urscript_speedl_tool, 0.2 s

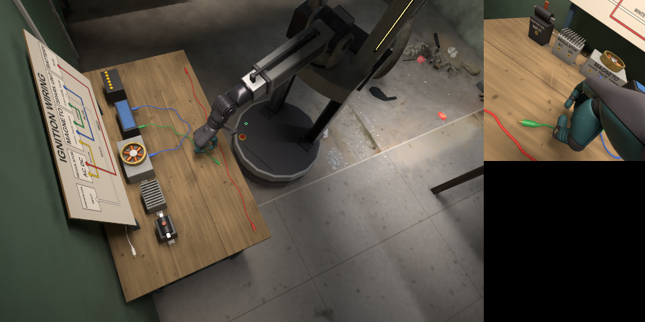R 11 1140 546, 16 98 -12, -87 8 -49, 3, tips 18 32 104, 18 63 105, 6 36 87, -9 31 79, -18 32 70. Base. Camera 2019, 13 91 40, 99 -14 0

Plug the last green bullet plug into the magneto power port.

speedl(in_tool([0.068, -0.055, 0.084, 0.14, 0.00, -0.67]), a=5)
rq_move(248)
set_thumb([0.000, 0.000, 0.000])
set_index([0.000, 0.000, 0.000])
set_middle([0.000, 0.000, 0.000])
set_ring([0.000, 0.000, 0.000])
set_little([0.000, 0.000, 0.000])
set_base([0.000, 0.000, 0.00])
